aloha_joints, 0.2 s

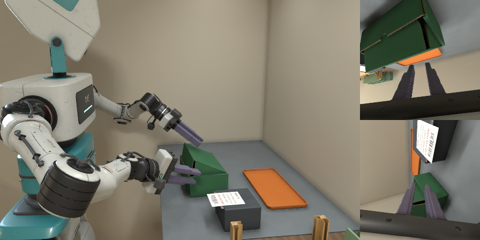R joints 76 55 -107 133 -10 -46 16, 486 -69 117, 76 52 -38, -46 2 -89, 24. L joints 39 51 -42 132 32 -73 44, 526 167 157, 77 -25 -59, 31 95 0, 28. Torso joints 391. Base. Camera 409 -970 542, 4 97 -25, 100 -4 -2
[0.672, 0.896, -0.727, 2.312, 0.566, -1.270, 0.769, 0.22, 1.318, 0.968, -1.875, 2.325, -0.175, -0.806, 0.273, 0.19, 0.391, 0.000, 0.000, 0.000]

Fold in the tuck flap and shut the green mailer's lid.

[0.774, 0.813, -0.767, 2.282, 0.695, -1.416, 0.728, 0.22, 1.192, 1.129, -1.860, 2.296, -0.490, -0.693, 0.370, 0.19, 0.391, 0.000, 0.000, 0.000]
